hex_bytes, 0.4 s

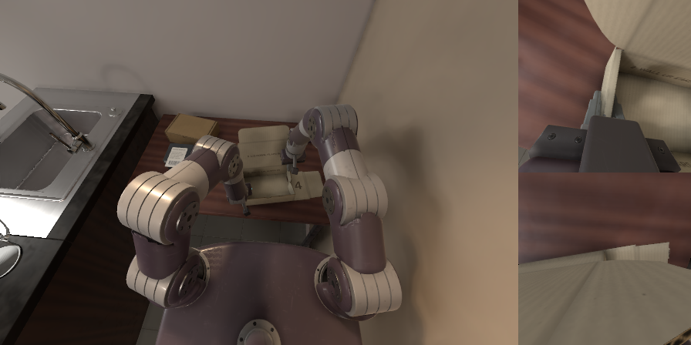R 136 758 523, -1 99 10, 99 0 13, 0. L -80 812 448, -2 82 57, 99 -7 14, 16. Base. Head 3 57. Camera 1622, 0 84 55, 100 0 0

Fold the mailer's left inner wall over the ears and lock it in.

807800806800800800FFF8647FB7998C2811881DF7800800800800800
